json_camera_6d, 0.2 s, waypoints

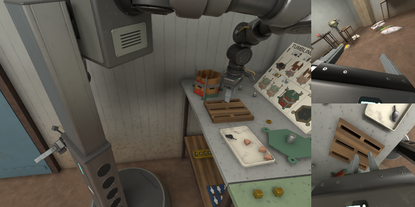R 344 -27 822, 5 82 57, -68 45 -58, 27. L -557 267 846, -68 55 -49, -46 20 86, 110. Base. Camera 1422, -5 -82 -57
{"right": {"position": [0.344, -0.027, 0.822], "rotation": [0.731, 0.360, -0.580, -0.681, 0.446, -0.581], "gripper": 0.027}, "left": {"position": [-0.557, 0.267, 0.846], "rotation": [-0.573, -0.811, -0.121, -0.463, 0.199, 0.864], "gripper": 0.110}, "base": [0.000, 0.000, 0.000]}

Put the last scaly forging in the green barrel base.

{"right": {"position": [0.333, 0.066, 0.759], "rotation": [0.733, 0.360, -0.578, -0.679, 0.447, -0.583], "gripper": 0.027}, "left": {"position": [-0.557, 0.267, 0.846], "rotation": [-0.573, -0.811, -0.121, -0.463, 0.199, 0.864], "gripper": 0.110}, "base": [-0.001, 0.000, 0.000]}
